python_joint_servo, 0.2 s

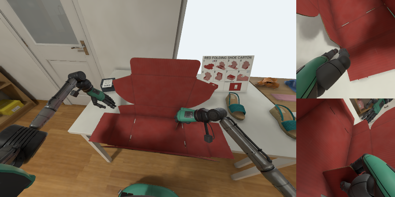R joints 18 37 -25 106 60 -61 -61, 477 -132 843, 37 -1 -93, 15 99 5, 0, tips 15 44 123, 19 57 126, 5 53 126, -13 48 122, -28 48 108. L joints 42 41 -20 68 62 -95 -73, 509 396 868, -10 33 -94, -25 91 34, 42, tips 55 -91 68, 27 -144 97, 5 -153 102, -17 -144 97, -38 -123 85. Torso joints 296. Base. Head 7 39. Camera 115 11 1357, 72 10 -69, 12 -99 -1
right.servo_j([0.306, 0.639, -0.444, 1.855, 1.046, -1.059, -1.069])
right.gripper.move(0.000)
right.move_thumb(0.015, 0.044, 0.123)
right.move_index(0.019, 0.057, 0.126)
right.move_middle(0.005, 0.053, 0.126)
right.move_ring(-0.013, 0.048, 0.122)
right.move_little(-0.028, 0.048, 0.108)
left.servo_j([0.736, 0.723, -0.346, 1.190, 1.077, -1.654, -1.272])
left.gripper.move(0.042)
left.move_thumb(0.055, -0.091, 0.068)
left.move_index(0.027, -0.144, 0.097)
left.move_middle(0.005, -0.153, 0.102)
left.move_ring(-0.017, -0.144, 0.097)
left.move_little(-0.038, -0.123, 0.085)
torso.move(0.296)
base.move(0.000, 0.000, 0.000)
head.move(0.124, 0.685)

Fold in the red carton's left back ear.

right.servo_j([0.309, 0.631, -0.454, 1.824, 1.047, -1.054, -1.086])
right.move_thumb(0.019, 0.074, 0.107)
right.move_index(0.020, 0.037, 0.117)
right.move_middle(0.005, 0.040, 0.120)
right.move_ring(-0.012, 0.044, 0.120)
right.move_little(-0.027, 0.048, 0.108)
left.servo_j([0.831, 0.620, -0.413, 1.052, 1.006, -1.597, -1.284])
left.move_thumb(0.056, -0.091, 0.068)
left.move_middle(0.004, -0.153, 0.102)
left.move_ring(-0.018, -0.145, 0.097)
left.move_little(-0.039, -0.123, 0.085)
base.move(0.000, 0.000, 0.001)
